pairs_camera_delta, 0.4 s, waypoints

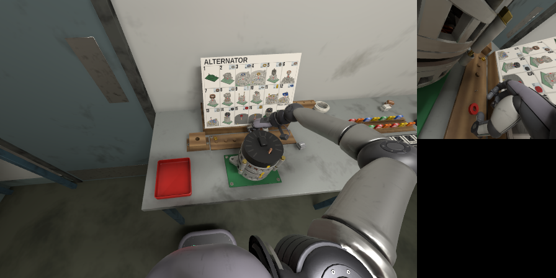R 225 -19 720, 0 58 81, -91 -34 24, 19, tips 14 17 91, 14 61 92, 5 36 62, -8 34 55. Base. Head -6 54. Camera 616, 0 -58 -81

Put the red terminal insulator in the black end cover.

position x=+0 y=+20 z=+29 rotation rx=+0.0 ry=+0.1 rz=-0.6 grip=-1 thumb thumb_x=+0 thumb_y=+0 thumb_z=+0 index index_x=+0 index_y=+0 index_z=+0 middle middle_x=+0 middle_y=+0 middle_z=+0 ring ring_x=+0 ring_y=+0 ring_z=-1 | base forward=+0 left=+0 turn_left=+0.0
